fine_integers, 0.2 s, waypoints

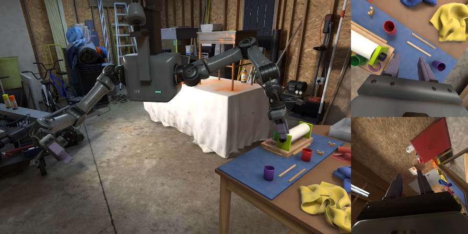R 717 -75 223, 48 88 0, -37 20 -91, 40. L 253 722 165, 10 32 -94, 95 -30 0, 47. Base. Camera 1276 503 613, -90 -26 -35, -26 96 -4
71652,-7461,22337,-14022,7090,-495,3974,25257,72246,16486,-23482,-17194,-4082,4668,0,0,0

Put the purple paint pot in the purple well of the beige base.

71666,-7468,22353,-14018,7089,-496,3974,26860,71358,16490,-23893,-16707,-4154,5968,-2,1,-4
